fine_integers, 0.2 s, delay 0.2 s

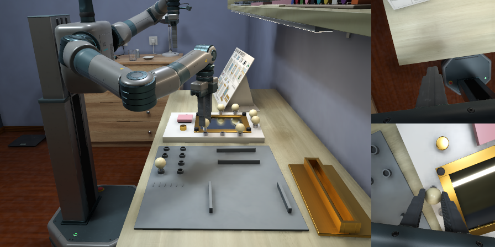R 562 -269 83, 0 0 -100, 52 85 0, 34. L 402 339 301, 0 0 -100, 0 -100 0, 0. Base. Camera 557 -1406 512, -6 93 -36, 100 5 -3
56192,-26872,8260,-8464,-30246,-52,3368,40243,33899,30134,31383,54,44,0,0,0,0

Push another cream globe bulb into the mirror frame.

56326,-26934,7162,-8462,-30243,-47,2488,40248,33903,30130,31391,53,41,20,2,-15,2
